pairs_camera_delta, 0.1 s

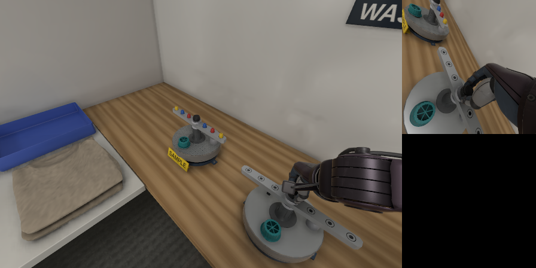R 216 136 419, 0 77 63, 21 -62 76, 19, tips 9 21 104, 17 53 105, 5 53 105, -8 36 47, -18 35 43. Base. Camera 538, 0 -78 -63

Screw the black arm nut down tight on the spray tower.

position x=+1 y=+1 z=+0 rotation rx=-0.5 ry=+8.1 rz=+6.7 grip=-16 thumb thumb_x=+9 thumb_y=+39 thumb_z=-19 index index_x=+0 index_y=-19 index_z=-8 middle middle_x=-1 middle_y=-21 middle_z=-11 ring ring_x=+0 ring_y=-1 ring_z=+1 little little_x=+0 little_y=+0 little_z=+0 | base forward=+0 left=+0 turn_left=+0.0
